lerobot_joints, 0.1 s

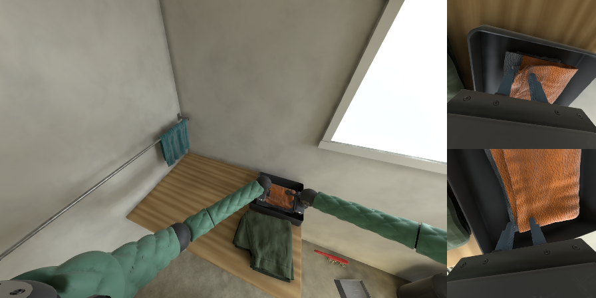R joints 48 55 -83 99 48 -51 -23, 727 -336 846, 32 10 -94, 93 -23 29, 32. L joints 32 4 -53 78 20 -79 126, 772 -158 845, 27 -14 -95, 93 -23 29, 32. Torso joints 933. Base. Head 9 37. Camera 151 6 1705, 78 12 -61, 15 -99 -1
{"right_j1.pos": 48.5, "right_j2.pos": 55.4, "right_j3.pos": -83.4, "right_j4.pos": 98.8, "right_j5.pos": 48.0, "right_j6.pos": -50.6, "right_j7.pos": -22.7, "right_grip.pos": 29, "left_j1.pos": 31.7, "left_j2.pos": 3.7, "left_j3.pos": -52.6, "left_j4.pos": 78.5, "left_j5.pos": 19.9, "left_j6.pos": -79.3, "left_j7.pos": 125.8, "left_grip.pos": 29, "t1.pos": 932.9, "forward.pos": 0.0, "left.pos": 0.0, "turn_left.pos": 0.0, "pan.pos": 8.6, "tilt.pos": 37.2}

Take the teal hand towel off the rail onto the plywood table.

{"right_j1.pos": 47.9, "right_j2.pos": 56.6, "right_j3.pos": -83.1, "right_j4.pos": 101.6, "right_j5.pos": 46.5, "right_j6.pos": -51.2, "right_j7.pos": -20.9, "right_grip.pos": 32, "left_j1.pos": 30.7, "left_j2.pos": 4.5, "left_j3.pos": -52.5, "left_j4.pos": 81.5, "left_j5.pos": 19.5, "left_j6.pos": -81.1, "left_j7.pos": 126.5, "left_grip.pos": 32, "t1.pos": 933.1, "forward.pos": 0.0, "left.pos": 0.0, "turn_left.pos": 0.0, "pan.pos": 8.6, "tilt.pos": 37.2}
